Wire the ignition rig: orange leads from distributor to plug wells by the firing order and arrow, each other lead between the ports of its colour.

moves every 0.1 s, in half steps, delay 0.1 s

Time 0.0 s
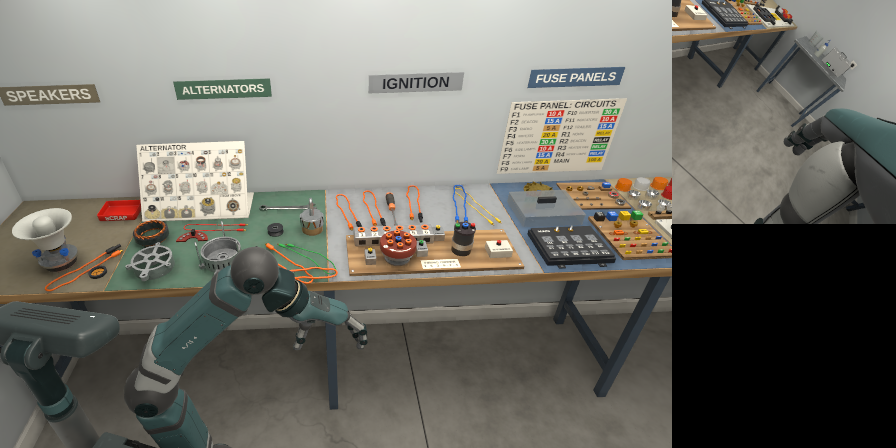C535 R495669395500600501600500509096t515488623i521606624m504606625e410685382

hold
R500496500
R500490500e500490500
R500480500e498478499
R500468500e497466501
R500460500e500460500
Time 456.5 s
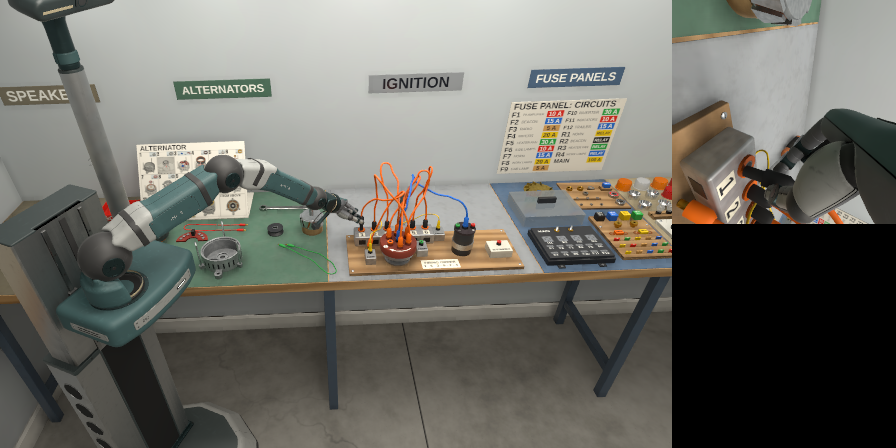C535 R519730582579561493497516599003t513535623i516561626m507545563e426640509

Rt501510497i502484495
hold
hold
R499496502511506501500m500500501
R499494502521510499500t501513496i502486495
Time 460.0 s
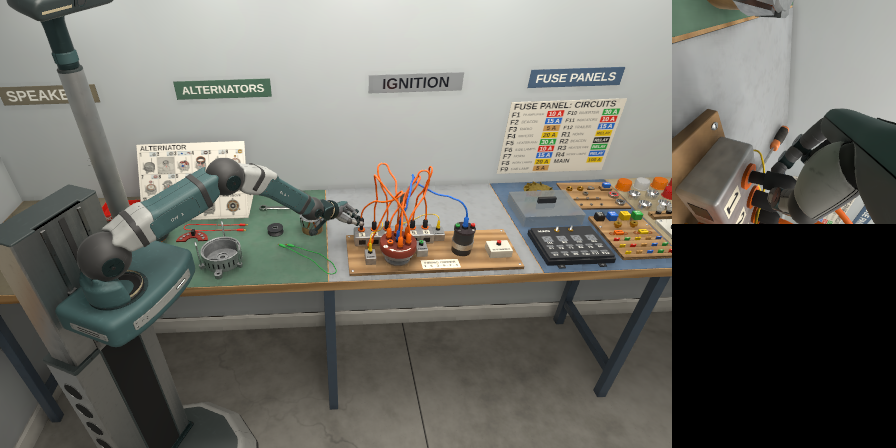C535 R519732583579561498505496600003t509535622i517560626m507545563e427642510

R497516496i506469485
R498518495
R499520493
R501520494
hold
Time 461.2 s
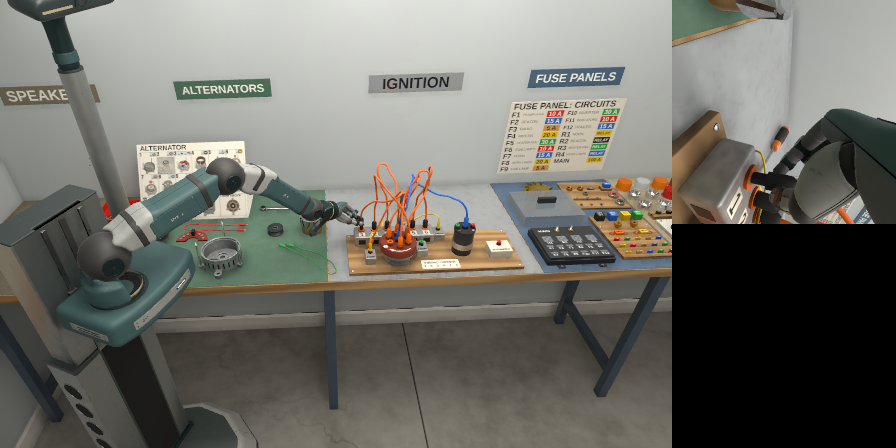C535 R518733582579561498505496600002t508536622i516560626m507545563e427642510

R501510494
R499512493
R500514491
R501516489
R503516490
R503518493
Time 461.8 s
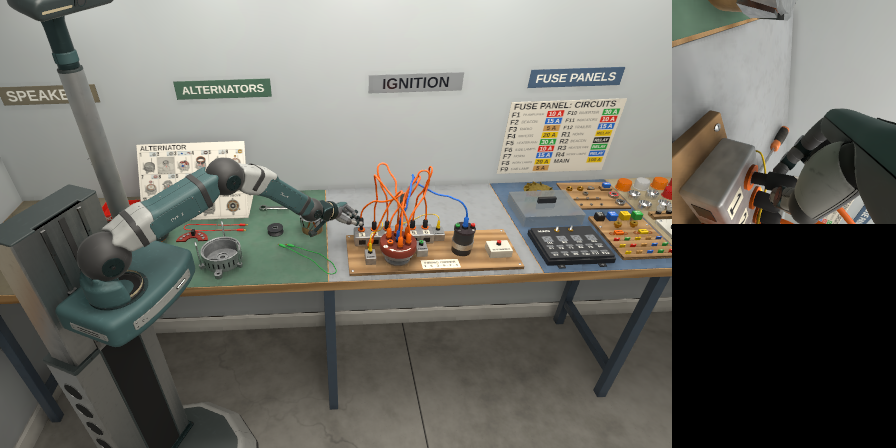C535 R518733582580561498505496600002t508536622i516561626m507545563e427642510

R503520493
R503522495
R502522492
R500522491t512534482i509459475
hold
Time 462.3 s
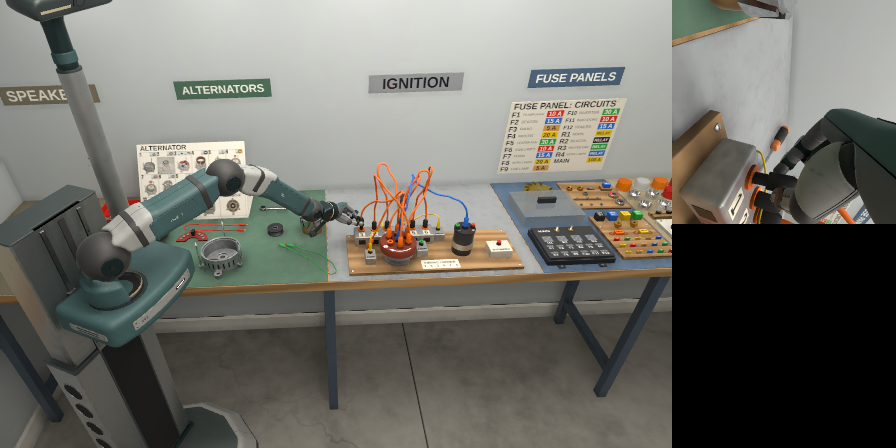C535 R518733582580560498505496600001t507537621i516561626m507545563e427643510

hold
R503512495503502504500t512532484i509461477
R502504496510506503500t511530486i508463479
R502502496513506502500t511529487i508464481
R503504495511506501500t510528487i507465481
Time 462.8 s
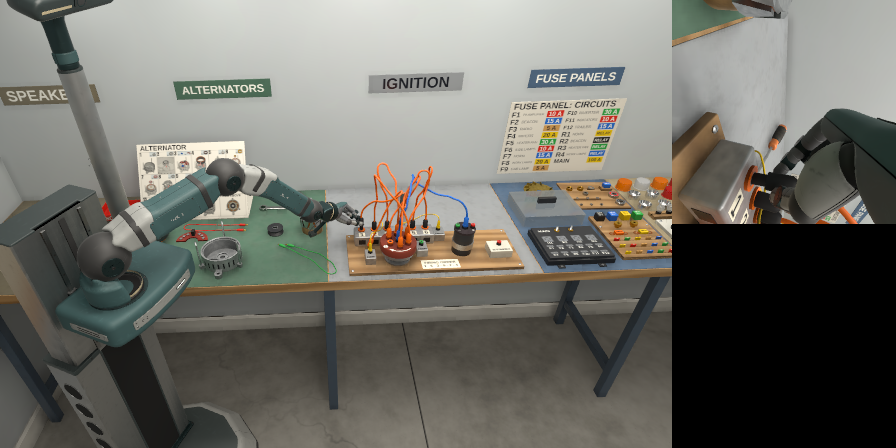C535 R518733582579561499507491599002t508536622i515560626m507545563e427643510

R502506496507504499500i507466482
R501508498t510527488i507467483
R498510499500500500500
R498510499
R499512497
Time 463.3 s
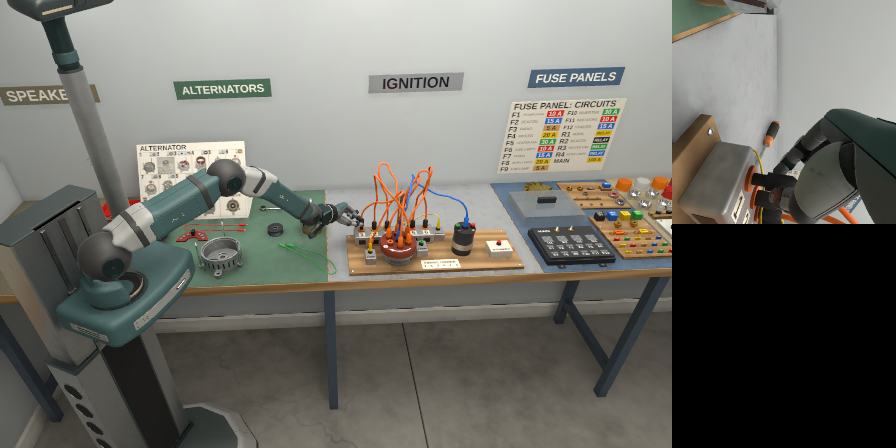C535 R518733582580561501510485598002t508535622i516560626m507545563e427643510

R500514496i507468484
R502516496
R504512497t509526489
R502510496
R499510497499500502500
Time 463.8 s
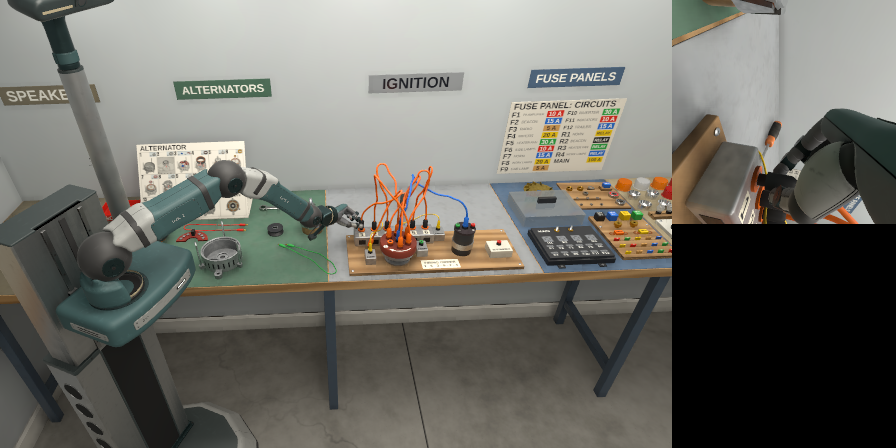C535 R518734582580560501510485598002t509535622i515560626m507545563e427644510

hold
hold
hold
R501504498t507521492i505475489
R500502500t502507498i501491497
R500500500t500499500i500501500
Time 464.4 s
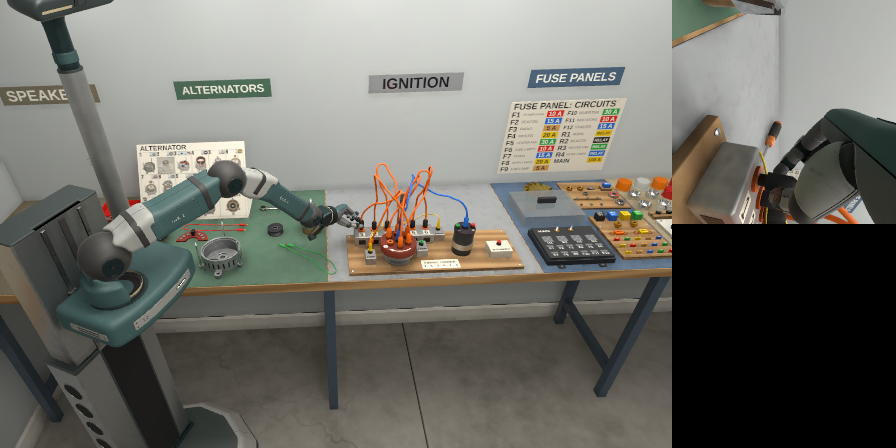C535 R518734582579561501510485598003t508535622i515560626m507545563e427644510

R501498498501502503500t500497500i500503500
R505488503501506516500t501496500i500504500
R509476504503512530500
R509470504504516538500t500498500
R507472503502518537500t501499500m500500501
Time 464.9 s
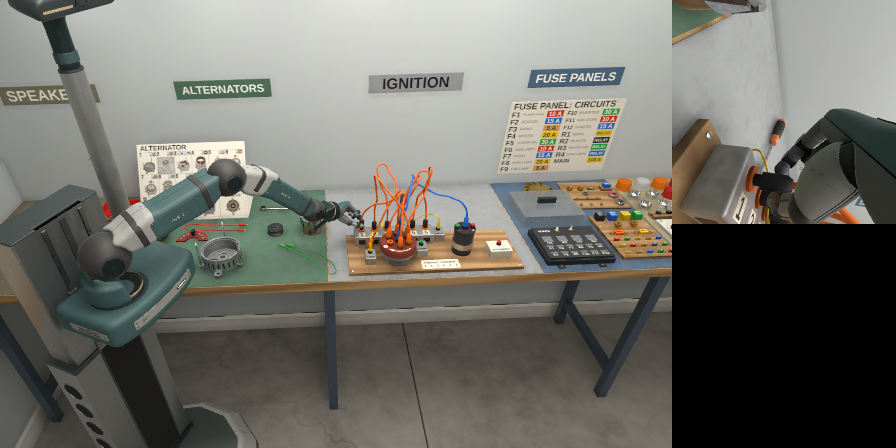C535 R519732582571570498516486598009t509531622i515565626m507545563e427642509

R503484504502512523500t503499501m500499505
R501494503t504499502m500498507
Rt505499502m500499504
Rm500500502
Rt503504501i500494500m499500506
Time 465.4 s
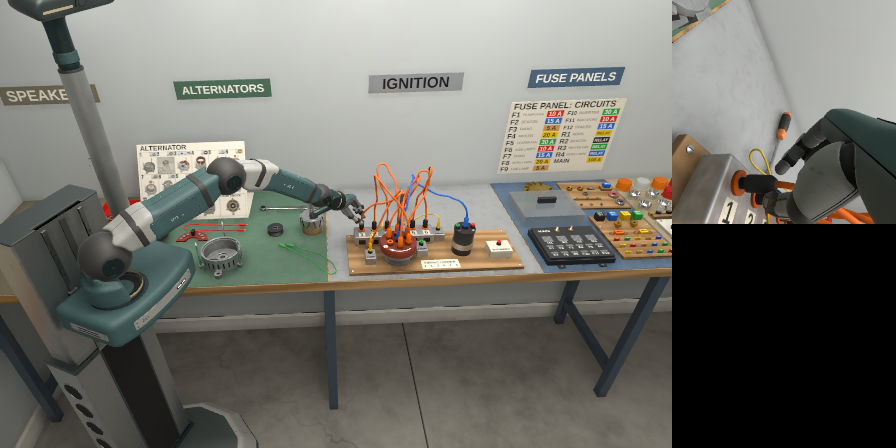C535 R520729583558582494527488596011t513529624i515566626m507543568e427641509

R498500499t502500500
R499500497i501493500
Ri501493500
Ri501493500
Rt501508498i501492497
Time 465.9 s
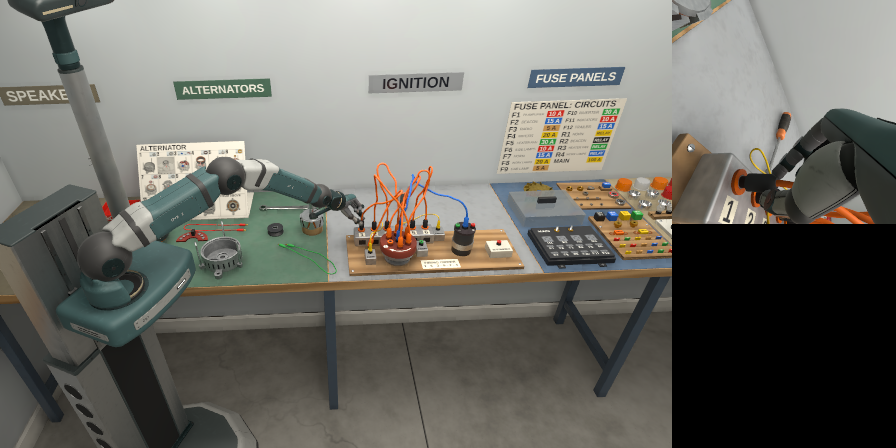C535 R520729583558581494527488596007t515529624i516558626m506543574e427641508

R498502499t502519495i503482492m500500497
Rt503528490i505474486
Rt504531487i506471484
R498506499t505533484i507468481m500500497
R497512496t506536482i508465478m500500497
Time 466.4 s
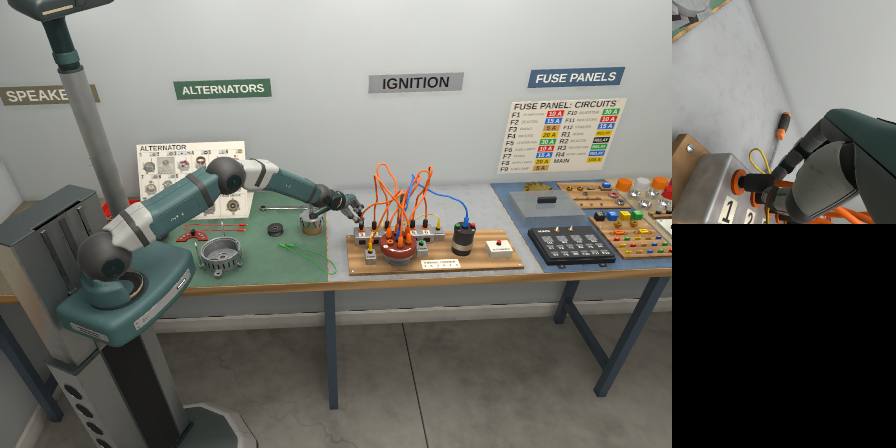C535 R519729583558581494527488596002t514533624i516555625m506543572e427641508

R495518496t507539480i509463475
R495522496m500500497
R494528495497500501500m500500497
R494532495t507537480
R496536494t507537480m500500497
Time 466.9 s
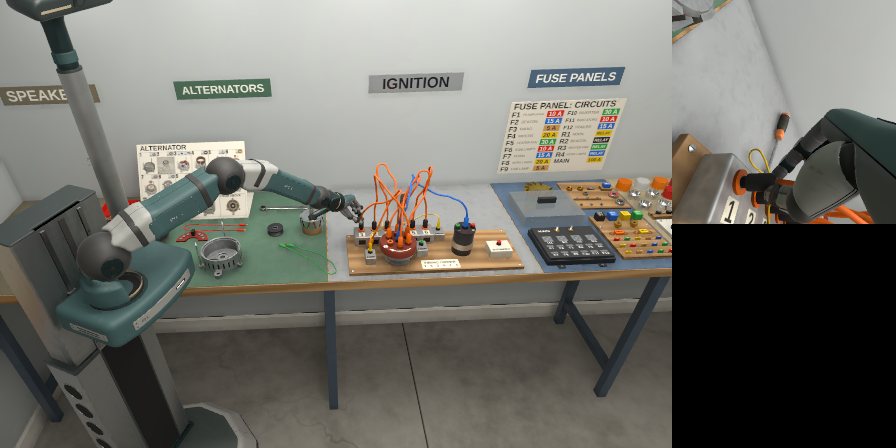C535 R519729582559580495526486596000t513535623i516557625m506544567e427641509

R497540492
R496538489m500500497
R494536488
R494530490
Rm500501499
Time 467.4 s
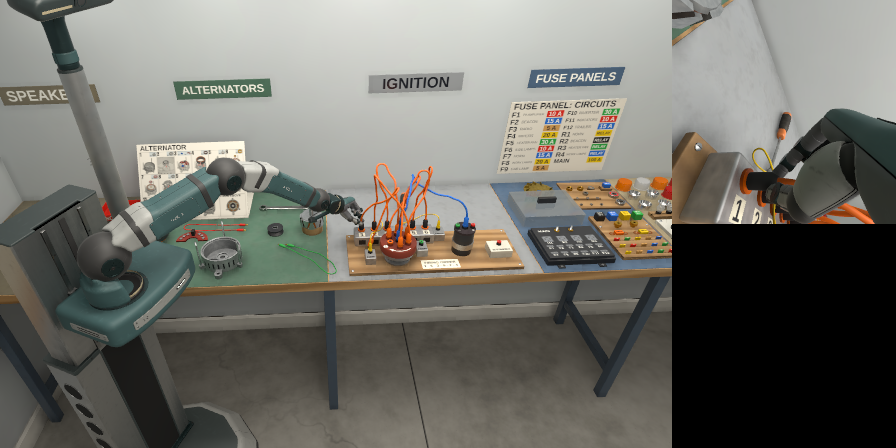C535 R519731582559580495526486595000t513537622i516558626m506544564e427642509

hold
R495526493
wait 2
R497512496t503519492i504477490
R498502499t500499500i500499500
R498502499t500498500i500502500
Rt500496500i499504500
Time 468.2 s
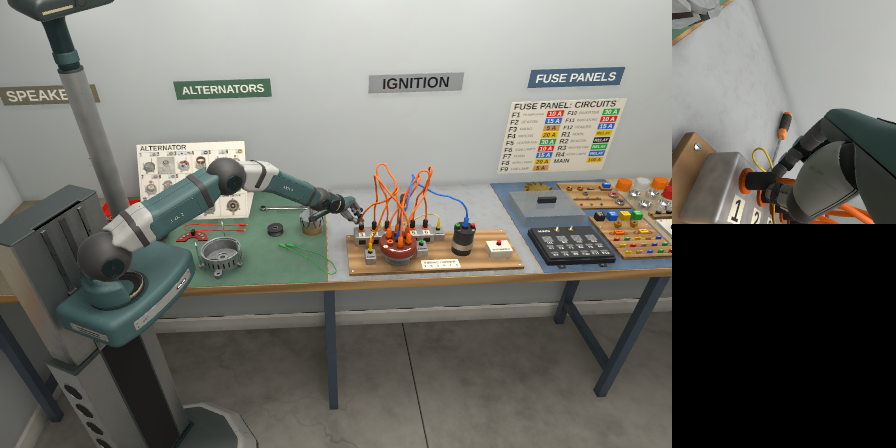C535 R519731582559581495527487596000t513537622i518559626m506545563e427641508

R499502497t501492500i499508499m500500502
R501502498500500500500t502490501i499508499m500497504
Rt502494502m500499507
Ri499501500m500500504
Rm500500503
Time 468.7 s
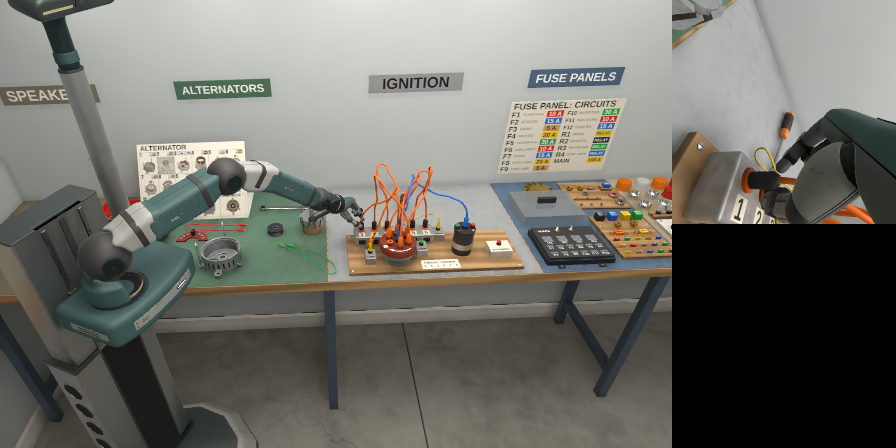C535 R519731582558581494527488596014t514527623i515569625m506543567e427642509

Ri500498500m500500502
R493492501
R484480501500498500500m500500502
R475468501t501500500m500500502
R470462501500496500500i500499500m500500502
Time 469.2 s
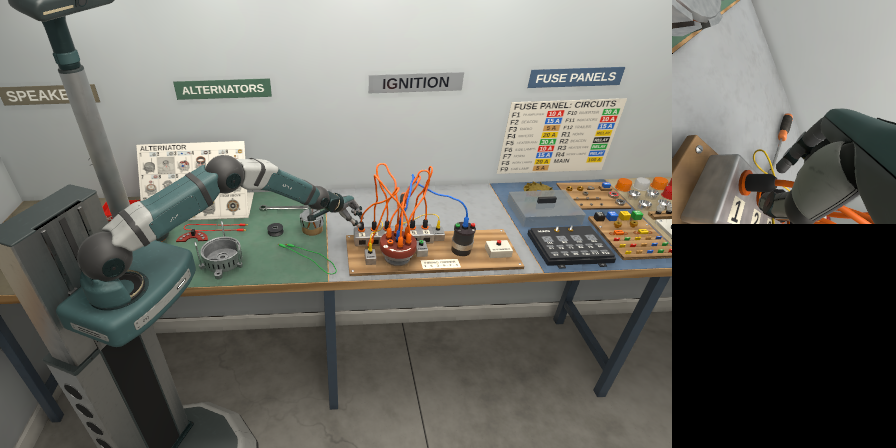C535 R517729582558581495526488596014t514527624i515568625m506543570e426639508

R452468499500496500500m500500502
R422480491500494500500m500500502
R393486486499490502500m500501502
R377488483499488502500
R374488481500488500500
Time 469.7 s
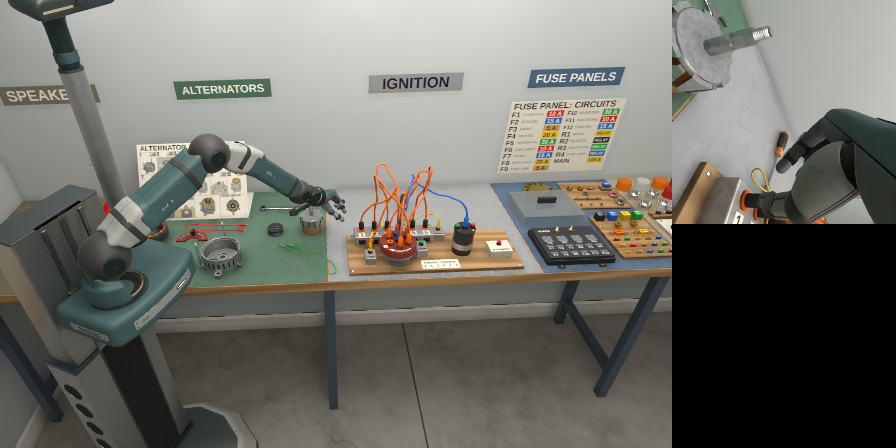C535 R499722581559581498520487597013t515527624i515567625m506543573e418622507

R372488480500486500500
R371488482499486502500
R370488484499484502500
R373490483499484502500
R377490483499484502500
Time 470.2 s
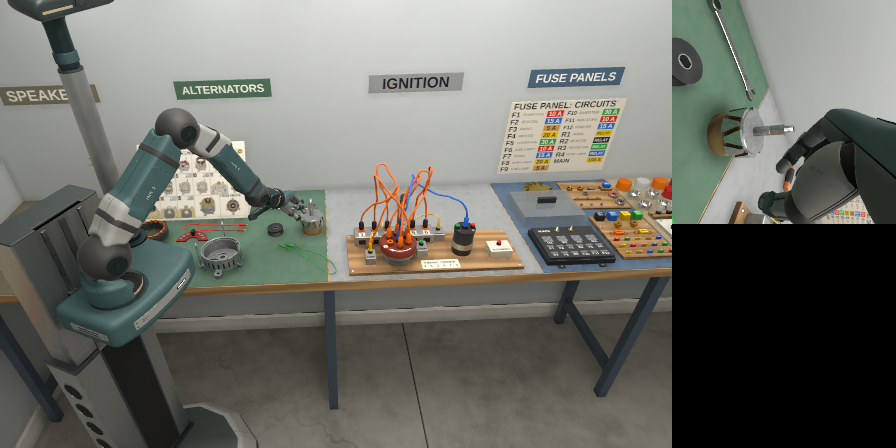C535 R465718576559581506507487599014t515527624i515567625m506543574e403605504

R408492489499486502500
R457498497
hold
R499502502
hold
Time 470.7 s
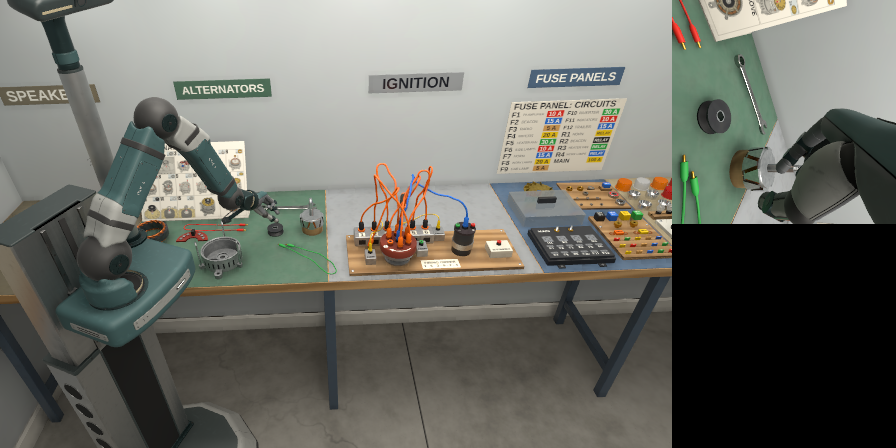C535 R446717573557581511499488599014t515527624i515567625m506543574e395599502

B504500498
B514500493
B527500487
B540500485
B551500482
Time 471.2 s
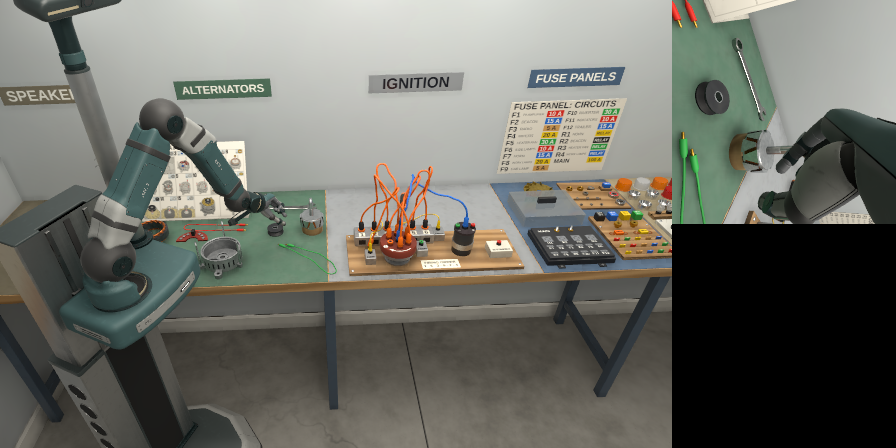C535 R455717567558581508503488599014t515527624i515567625m506543574e402599498

B557500477
R504500497500500500500 B558500473
B556500472
B550500475
B541501479
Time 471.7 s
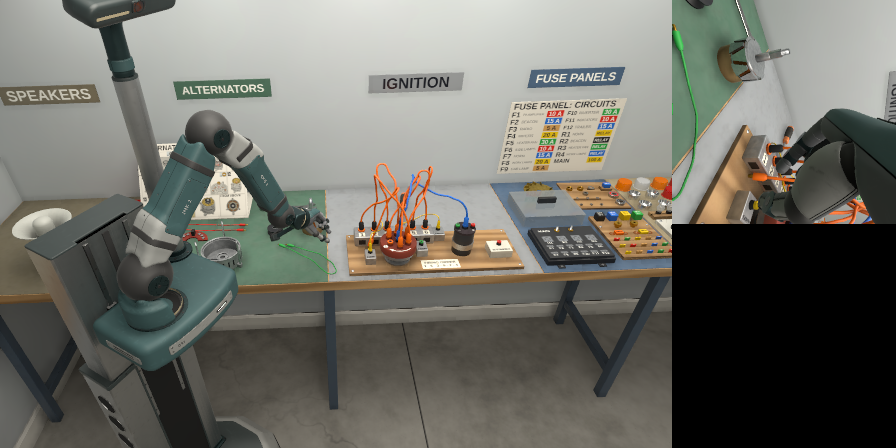C535 R494717541558581502513488598014t515527624i515567625m506543574e433599479

B529501485
R495500502 B515501491
B506501500
R496498503 B508501510
B516501522
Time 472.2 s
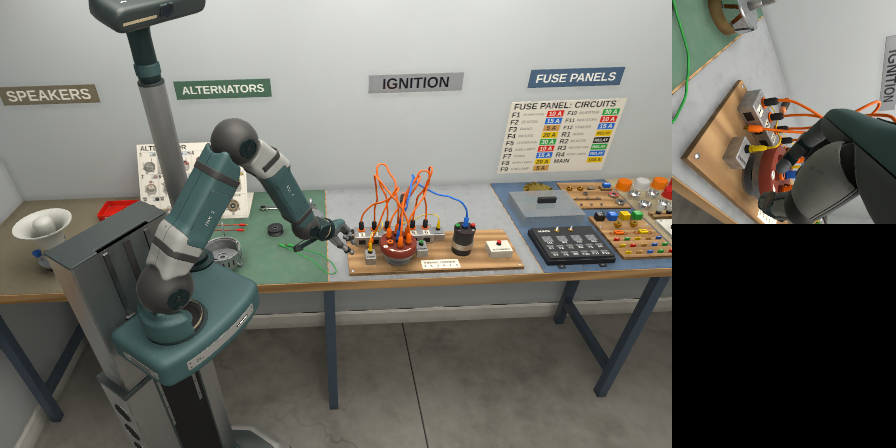C535 R509717530558581500517488598014t515527624i515567625m506543574e446599470

B525502535
R503500499 B534503547
R496500503 B540503555
B545503560
R501500498500500500500 B550504567
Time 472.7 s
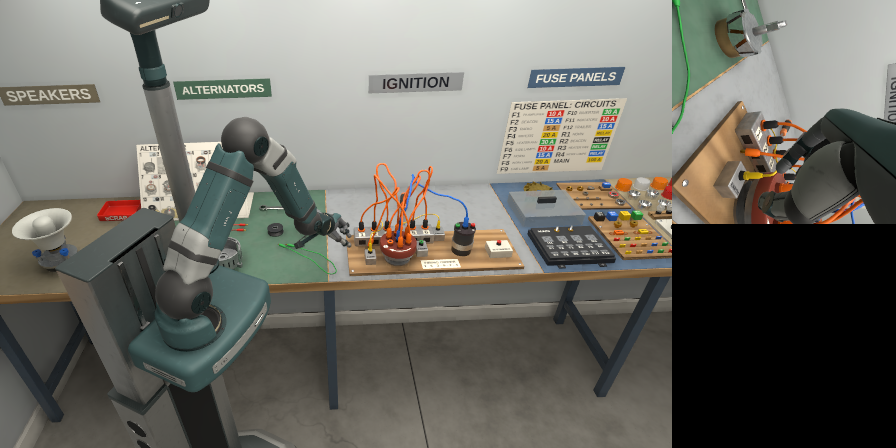C535 R506717539558581509502488599014t515527624i515567625m506543574e454599470

R500500500 B553504572
B554505574
B553505574
B552504571
B550504566
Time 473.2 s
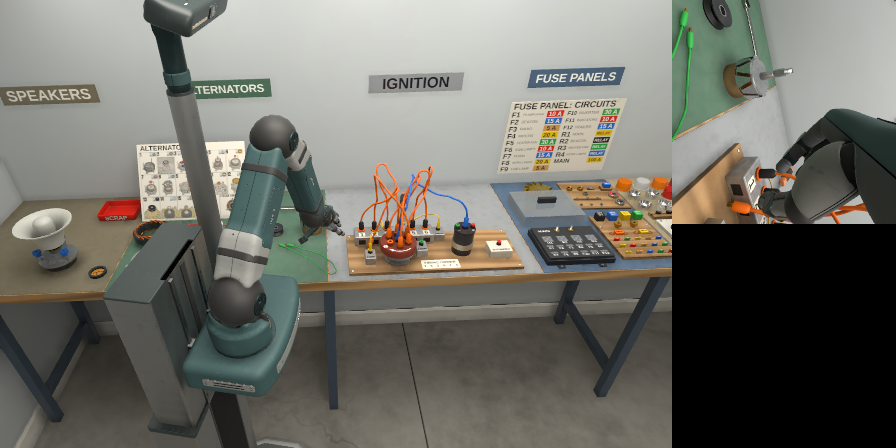C535 R500717554553581525474488596014t515527624i515567625m506543574e468599473

B546504563
B541503555
B534502544
R500500500 B526502535
B518502525
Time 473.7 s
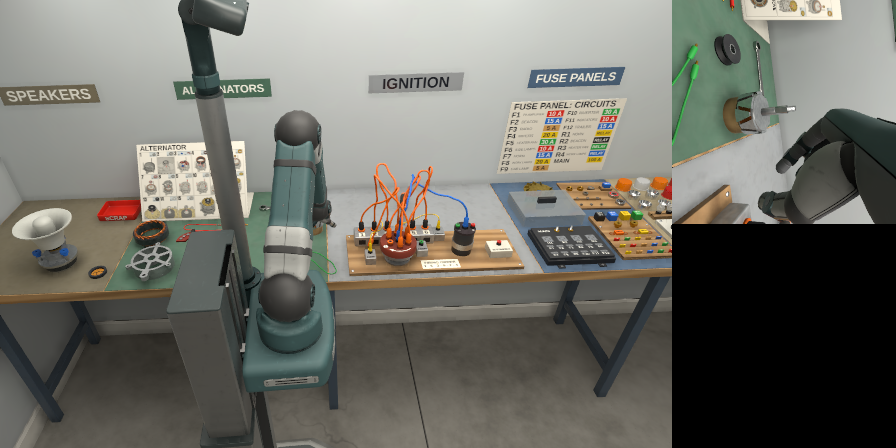C535 R492717565546581536453488587014t515527624i515567625m506543574e480599478

R498500499 B510501513
R501500498
hold
hold
hold
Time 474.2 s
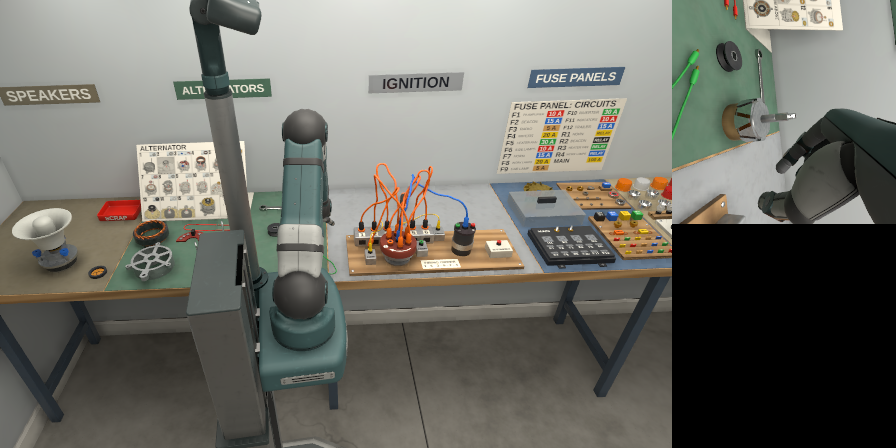C535 R491717566544581538449488585014t515527624i515567625m506543574e483599480

hold
hold
hold
hold
hold
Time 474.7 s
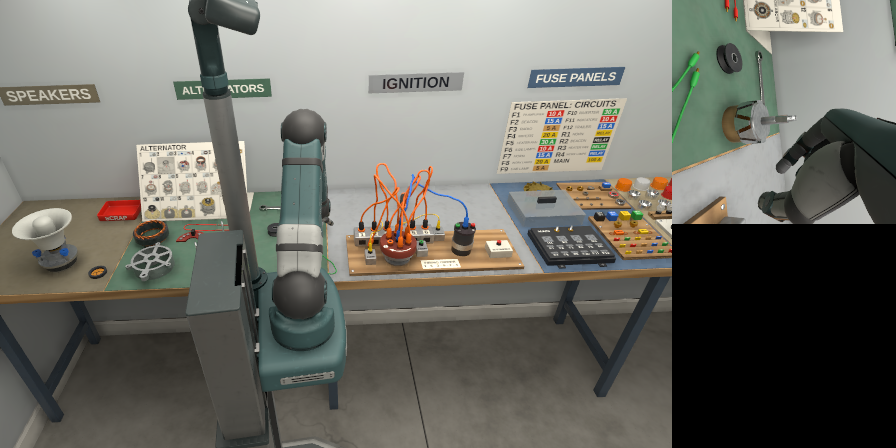C535 R490717567544581538449488585014t515527624i515567625m506543574e482599480

R532514502499508502500t500505500i500496500 B500500500
R563526504498516504500i500495500
R575532505498518504500i500495500
R575532505498518504500t500510497i501490497m500500499
R573530504498518504500t500501500i500499500m500500501
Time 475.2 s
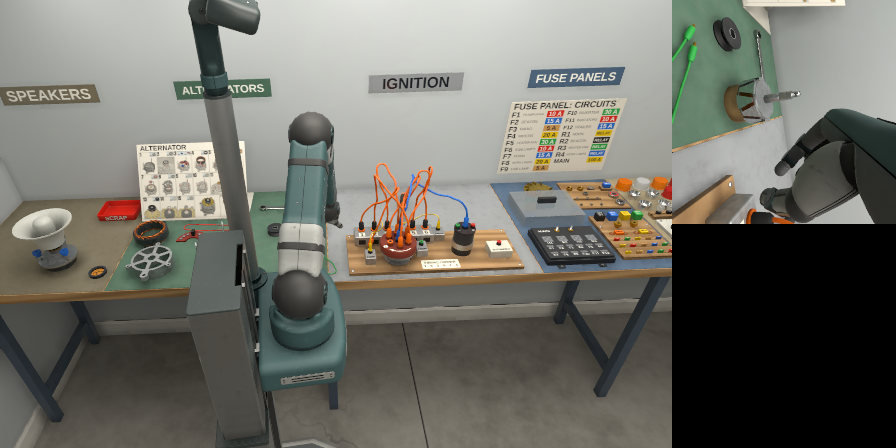C535 R501722567545583533457488589007t515531624i515563625m506543574e487602483

R573530504498516504500t501511497i502489497m500500499
R565530503499514502500t502517494i503484494m500500497
R553528501500510500500t500496501i500503501m500500501
R544524501500508500500i498509503m500500501
R536520500500506500500
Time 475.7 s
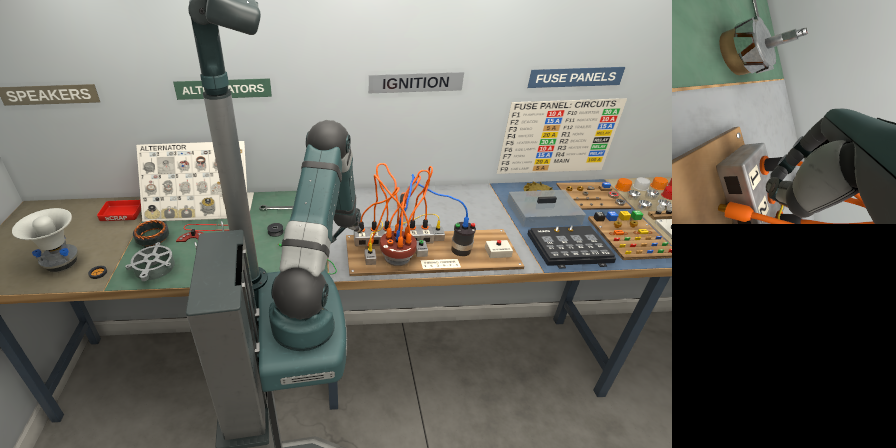C535 R519730568547584526470488595000t516541622i517553623m506543572e496610488

R521512499
hold
R500498500500500500500i500501500
hold
R503500499
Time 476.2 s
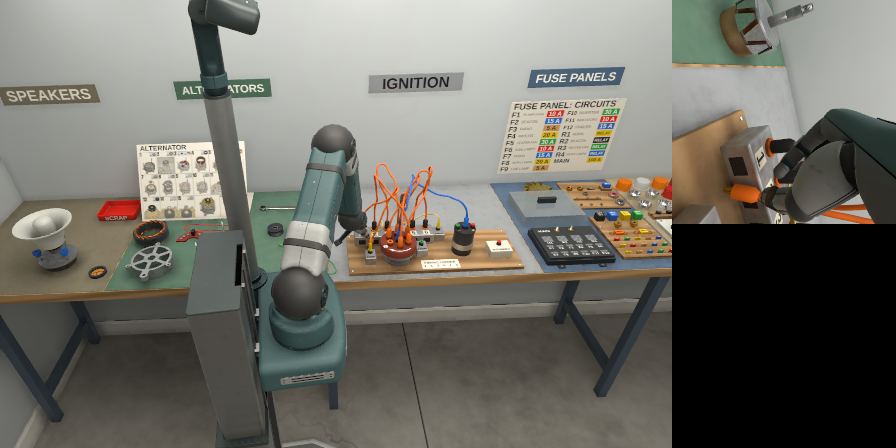C535 R523733568548584524473488595006t515532624i515561626m506543574e498612490

R511506501500502500500
R519512502500504500500
R523516502500504500500
R523516502500504500500
R516512503
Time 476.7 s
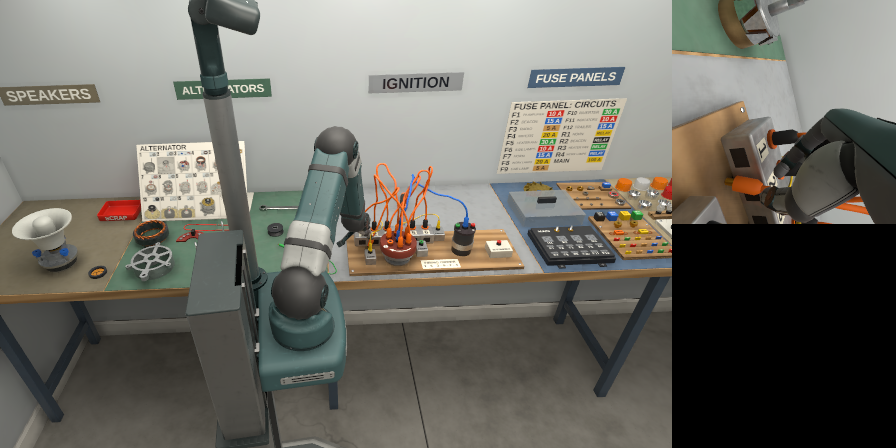C535 R527736569548584523475488596006t515531624i516561626m506543574e500614491

R510512503
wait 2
R500502500500500500500
hold
Rt500505500i501495500
hold
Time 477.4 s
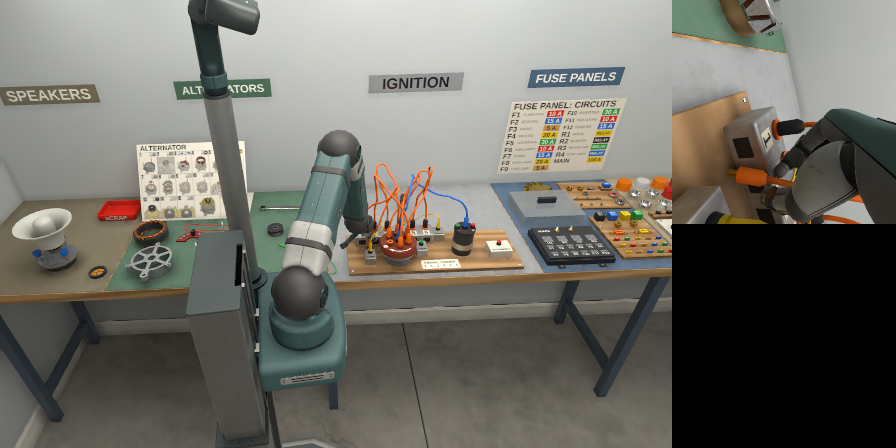C535 R529738570549584523476488596006t515531624i515561625m506543574e501617492

Ri501495500
Rt500505500i501493500
Ri501493499
Rt499504500i501491499
Rt499505500i501490498
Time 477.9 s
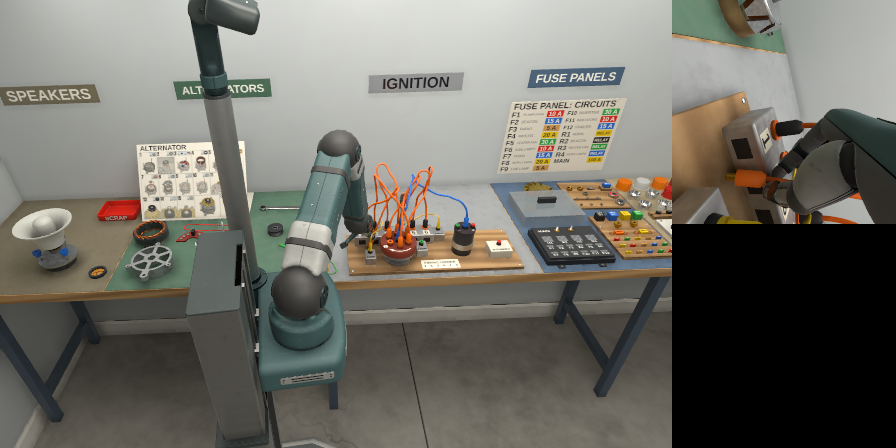C535 R529738570549584523476488596000t516538625i516558627m506543574e501617492

Rt499506500
Rt500508499i501493498
Rt501515494i503483494m500500499
Rt503527488i506470487m500500497
Rt504537481i508462479
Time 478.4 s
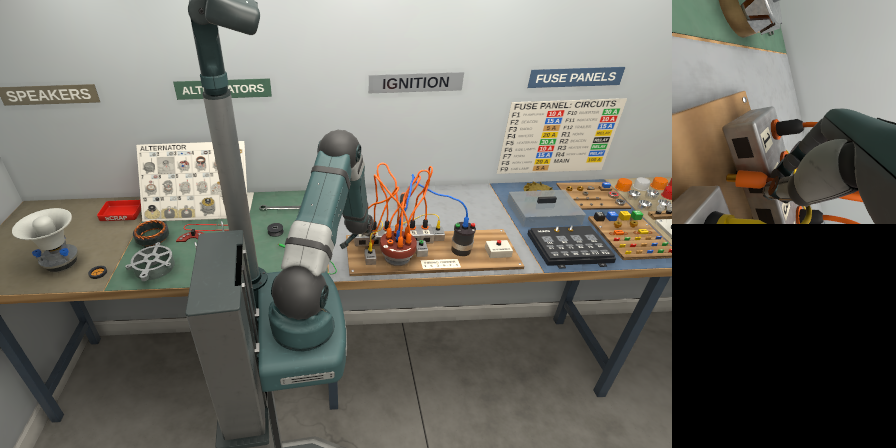C535 R529738570549584523476488596000t515539626i516556627m506543574e501617492

Rt504537481m500500497
Rm500500497
Rm500500497
Rm500500497
R495492496m500500497
